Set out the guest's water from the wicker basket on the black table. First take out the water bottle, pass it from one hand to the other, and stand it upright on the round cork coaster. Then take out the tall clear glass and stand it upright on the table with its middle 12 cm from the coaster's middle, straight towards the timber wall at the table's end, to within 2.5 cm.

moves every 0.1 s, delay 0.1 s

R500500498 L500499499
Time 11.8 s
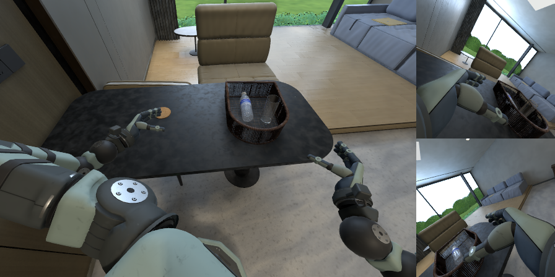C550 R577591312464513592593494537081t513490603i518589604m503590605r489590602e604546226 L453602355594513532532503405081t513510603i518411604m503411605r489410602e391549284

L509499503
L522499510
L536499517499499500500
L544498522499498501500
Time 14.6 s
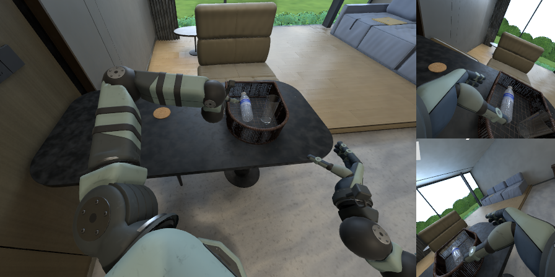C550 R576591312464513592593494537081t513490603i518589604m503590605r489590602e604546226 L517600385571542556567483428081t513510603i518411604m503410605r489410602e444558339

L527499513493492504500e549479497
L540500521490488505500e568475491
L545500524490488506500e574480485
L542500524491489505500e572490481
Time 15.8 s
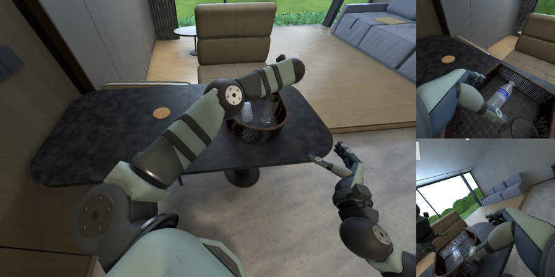C550 R576591312464513592593494537081t513490603i518589604m503590605r489590602e603546226 L548601406545565561588479458081t513510603i518411604m503410605r489410602e504556322

L503501504499498501500e521519484
L504494500e515514488
hold
hold
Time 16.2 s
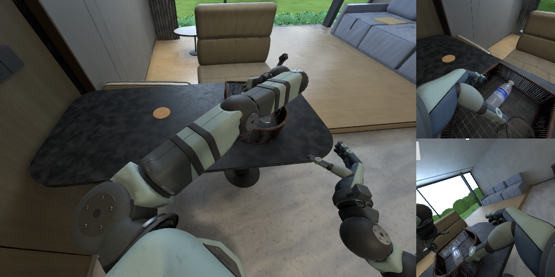C550 R576591312464513592593494537081t513490603i518589604m503590605r489590602e603546226 L551600408544566561589479459081t513510603i518411604m503410605r489410602e512563317

hold
hold
hold
R499501499 L497501498
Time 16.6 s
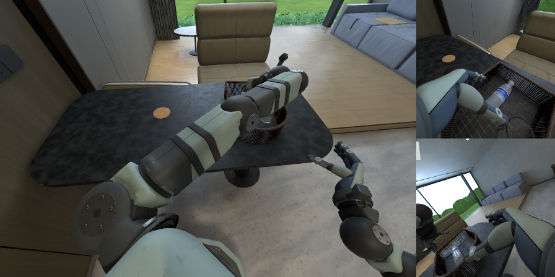C550 R576591312464513592593494537081t513490603i518589604m503590605r489590602e604546226 L551601408544566561589479459081t513510603i518411604m503410605r489410602e513563316

R499506499e500507501 L497506498e500508500
R498513499e500514500 L497513498e500516500
R498521499e500522501 L497520499e500522501
R499526499e502529504 L498525499e499524501
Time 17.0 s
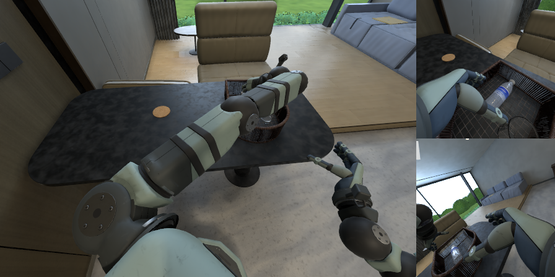C550 R576592312464513592593494537081t513490603i518589604m503590605r489590602e604546226 L551601408544567561589479459081t513510603i518411604m503410605r489410602e513562317

R499526499e502530505 L498525498e500524501
R498520499e501522502 L498520498e500522501
R498518498e500519501 L497518498e500521501
R498517498e499518500 L497516498e500520501
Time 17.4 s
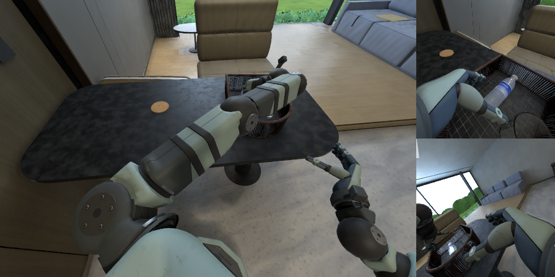C550 R576593312464513592593494537081t513490603i518589604m503590605r489590602e604548227 L551603408544567561589479459081t513510603i518411604m503410605r489410602e512563317

R498519499e499519500 L497518498e500522500
R499519499e499518500 L498518498e500523500
R499519499e499519501 L498519498e500523500
R498519499e499519501 L498518498e500522500
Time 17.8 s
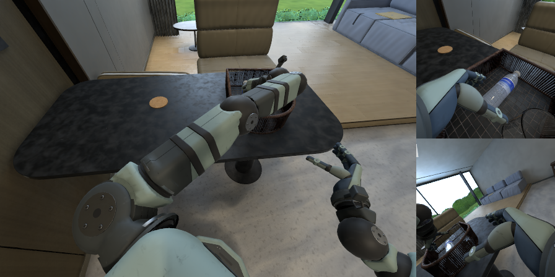C550 R576593312464513592593494537081t513490603i518589604m503590605r489590602e604549227 L551602408544566561589479459081t513510603i518411604m503410605r489410602e512563317

R498520499e499520500 L497519498e500523500
R499517499e498514498 L497516498e500523500
R499511498e497507496 L497511499e501519500
Re497501498 Le501510499
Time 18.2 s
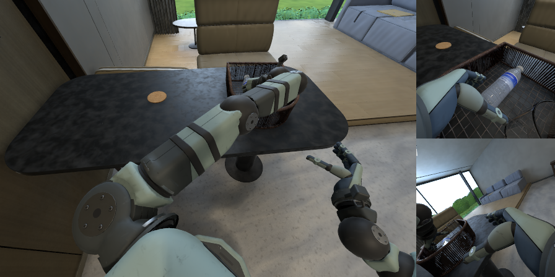C550 R576593312464513592593494537081t513490603i518589604m503590605r489590602e604548226 L551602408544567561589479459081t513510603i518411604m503410605r489410602e512563317

hold
hold
hold
hold
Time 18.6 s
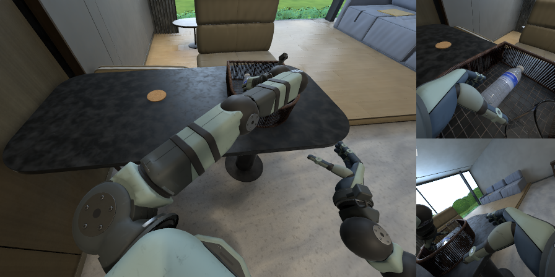C550 R576591312464513592593494537081t513490603i518589604m503590605r489590602e604546226 L551600408544566561589479459081t513510603i518411604m503410605r489410602e513563317

L496511507t500498501i500502501m500503500r500503500
L495521514t500496501i500505501m500505500r500505500
L496529516t500496501m500505500r500505500
L497527514t500496501i500505500m500505500r500505500
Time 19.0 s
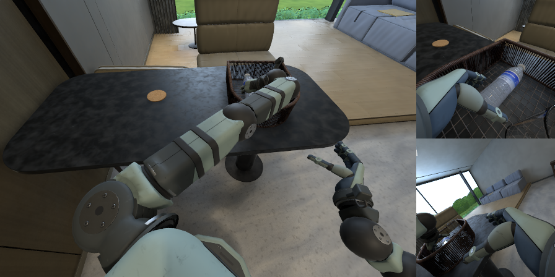C550 R576591312464513592593494537081t513490603i518589604m503590605r489590602e604546226 L550605411543567561589479459081t513509604i518413605m503413605r490413602e513569318

L496524509t500494500i500505500m500505500r500505500
L497517505i500505500m500505500r500505500
L498509501t500496500i500505500m500505500r500505500
Lt500496500i500501500m500505500r500505500
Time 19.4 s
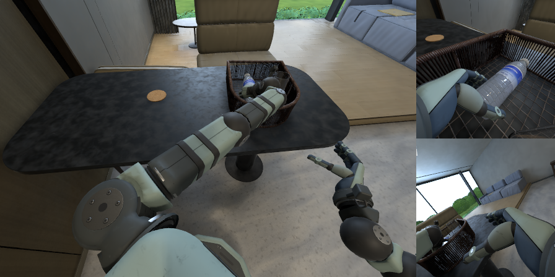C550 R576591312464513592593494537081t513490603i518589604m503590605r489590602e604546226 L550615416543567561589479459069t513501605i518420605m503420605r490419602e512578319

Lt500495500i500499500m500505500r500505500
Li500499500m500505500r500505500
Lt500495500m500499500r500505500
Lt500495500m500499500r500505500
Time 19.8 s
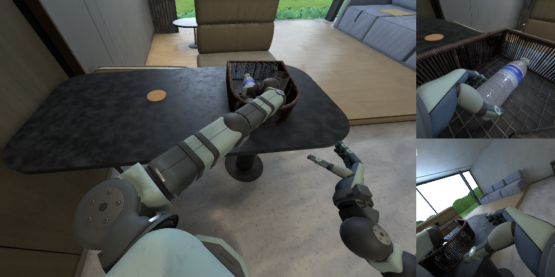C550 R576591312464513592593494537081t513490603i518589604m503590605r489590602e604546226 L550616416544567561589479459064t513497605i518419605m503423605r490425602e512578320

Lt500495500r500505500
Lt500496500r500505500
Lt500495500i500504501m500502500r500499500
Lt501480498i500513501m500507500r500498500
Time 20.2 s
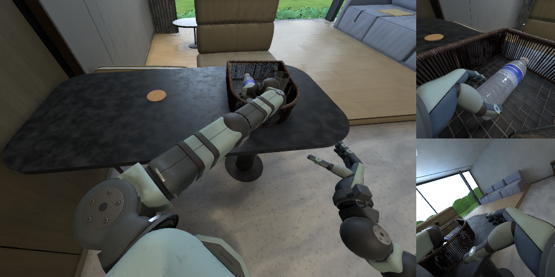C550 R576591312464513592593494537081t513490603i518589604m503590605r489590602e604546226 L550616416544567561589479459060t513493605i518420605m503422605r490429602e511578320

Lt502466493i499521500m500511499
Lt502462490i499523499m500512499r500502500
Lt502463489i499525498m500514498r500506500
Lt502464488i500526497m500515498
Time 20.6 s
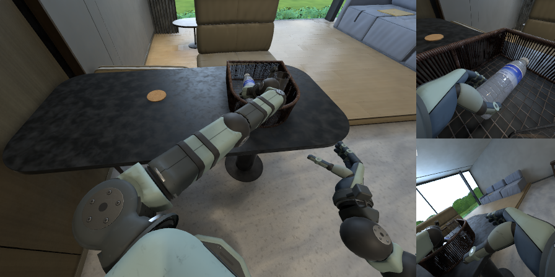C550 R576591312464513592593494537081t513490603i518589604m503590605r489590602e604546226 L550616416544567561589479459052t514488605i517422606m503424605r489428602e511578320

L497499496498500500500t502464488i500527497m501516498
L496499491494501502500r500505499
L496498486491503504500
L495498482489503505500
